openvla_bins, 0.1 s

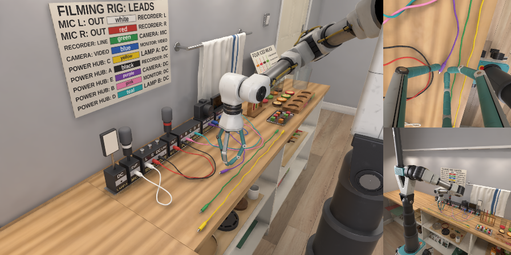R 136 127 947, 1 89 46, 53 39 -75, 12, tips 0 -24 199, 6 3 200, -6 3 200. Base. Camera 600, 0 -89 -46

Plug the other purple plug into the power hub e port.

128 135 132 128 127 127 16 128 128 128 128 128 128 128 128 128 128 128 128
